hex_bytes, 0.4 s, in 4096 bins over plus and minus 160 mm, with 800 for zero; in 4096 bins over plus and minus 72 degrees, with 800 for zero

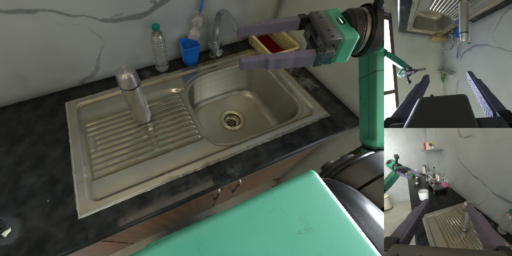R 85 196 276, -98 19 7, 9 7 99, 80. L -312 238 68, 55 21 81, -83 6 55, 80. Camera 622, 0 85 52, 100 0 0

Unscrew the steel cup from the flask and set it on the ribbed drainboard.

5109AFB1890C5FE83C00085E865B749E48DBC1E000
